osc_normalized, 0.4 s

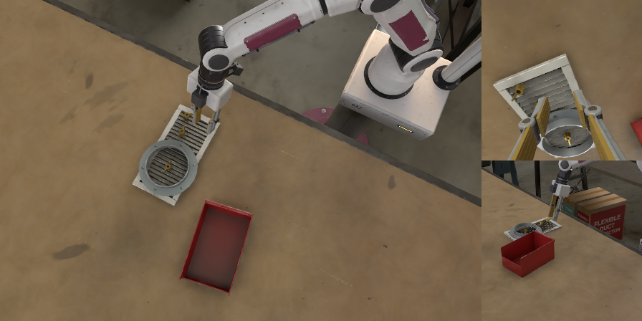R 479 -437 78, 29 -5 -96, 18 98 0, 38. Camera 751 -194 985, -23 -11 -97, -45 89 1

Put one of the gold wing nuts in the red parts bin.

[0.132, -0.316, -0.052, -0.023, -0.139, -0.026, 0.47]
